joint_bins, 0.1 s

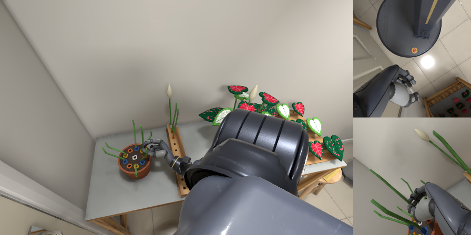R joints -12 43 -42 79 65 60 65, 428 -306 989, 78 62 10, 61 -79 12, 2, tips 16 42 121, 21 60 124, 4 59 123, -9 33 67, -20 34 63. L joints -7 10 -95 13 35 -14 17, -96 308 594, -61 52 -59, -40 44 80, 21, tips 15 -29 124, 21 -64 125, 4 -65 125, -12 -65 122, -28 -67 109. Torso joints 927. Base. Head -56 49. Camera 94 -65 1636, 37 -55 -75, -83 -56 0

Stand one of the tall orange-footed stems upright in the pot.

128 128 128 128 128 128 128 0 128 128 128 128 128 128 128 128 128 128 128 128 128 128 128 128 128 128 128 128 128 128 56 128 128 128 128 128 128 128 128 128 128 128 128 128 128 128 128 128 128 128 128 128
